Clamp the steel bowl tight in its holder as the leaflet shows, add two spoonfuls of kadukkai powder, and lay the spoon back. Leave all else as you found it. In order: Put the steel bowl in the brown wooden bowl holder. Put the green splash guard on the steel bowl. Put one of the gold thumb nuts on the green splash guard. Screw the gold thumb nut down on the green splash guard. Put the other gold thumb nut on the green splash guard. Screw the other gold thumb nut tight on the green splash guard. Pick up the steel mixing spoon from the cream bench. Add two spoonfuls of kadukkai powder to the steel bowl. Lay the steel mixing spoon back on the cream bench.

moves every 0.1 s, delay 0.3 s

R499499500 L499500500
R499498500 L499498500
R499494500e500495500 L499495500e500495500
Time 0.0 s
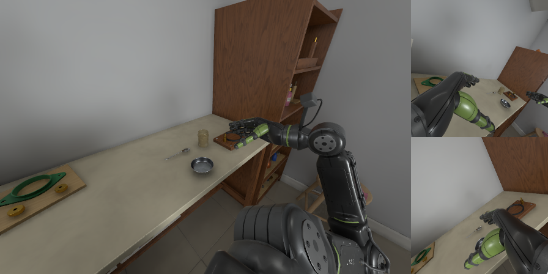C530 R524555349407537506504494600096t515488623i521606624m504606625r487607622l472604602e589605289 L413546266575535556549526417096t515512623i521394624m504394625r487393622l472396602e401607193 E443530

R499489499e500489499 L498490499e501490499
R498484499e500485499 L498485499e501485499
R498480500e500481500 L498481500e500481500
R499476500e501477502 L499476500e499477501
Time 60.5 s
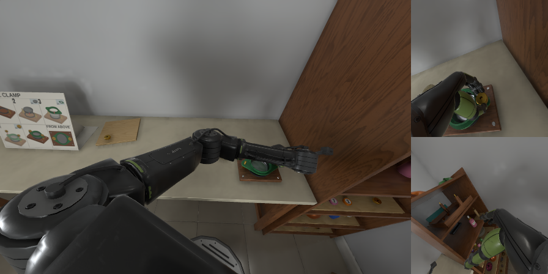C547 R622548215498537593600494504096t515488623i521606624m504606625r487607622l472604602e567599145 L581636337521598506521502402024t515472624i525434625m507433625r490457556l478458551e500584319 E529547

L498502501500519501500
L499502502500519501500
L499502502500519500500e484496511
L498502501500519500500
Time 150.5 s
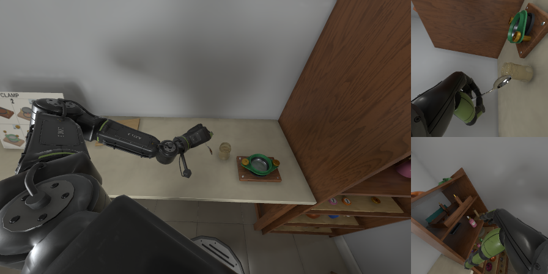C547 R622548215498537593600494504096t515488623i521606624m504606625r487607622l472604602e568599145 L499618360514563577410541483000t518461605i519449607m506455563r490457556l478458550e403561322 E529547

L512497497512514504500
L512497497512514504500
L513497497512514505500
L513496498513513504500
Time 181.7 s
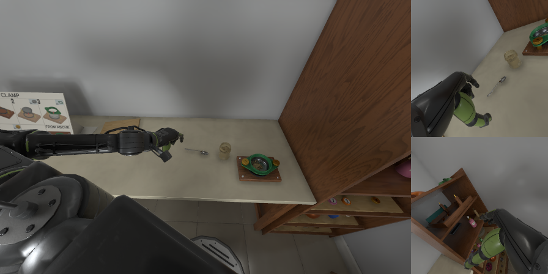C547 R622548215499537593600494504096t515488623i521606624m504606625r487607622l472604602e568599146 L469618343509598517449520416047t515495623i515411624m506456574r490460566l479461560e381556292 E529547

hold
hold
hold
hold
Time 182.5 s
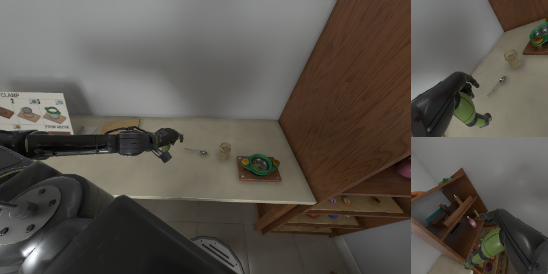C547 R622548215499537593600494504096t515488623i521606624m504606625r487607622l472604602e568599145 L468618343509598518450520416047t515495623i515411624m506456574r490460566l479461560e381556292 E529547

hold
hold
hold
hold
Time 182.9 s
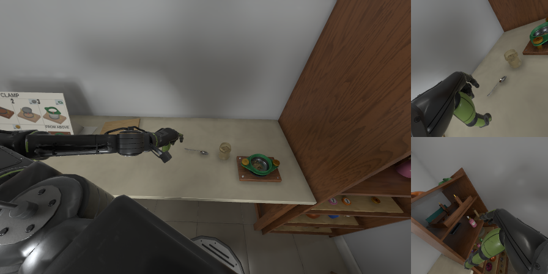C547 R622548215499537593600494504096t515488623i521606624m504606625r487607622l472604602e568599145 L468618343509598518450520416047t515495623i515411624m506456574r490460566l479461560e381556292 E529547

done
